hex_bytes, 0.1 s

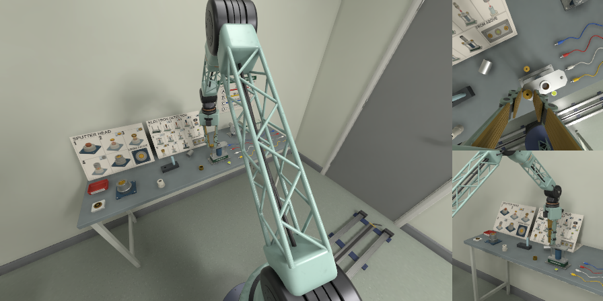R -103 610 885, 0 100 0, 100 0 -6, 33. Base. Camera 776, 0 61 80, 100 0 0

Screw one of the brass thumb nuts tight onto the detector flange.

800800800800800800CF8800800800
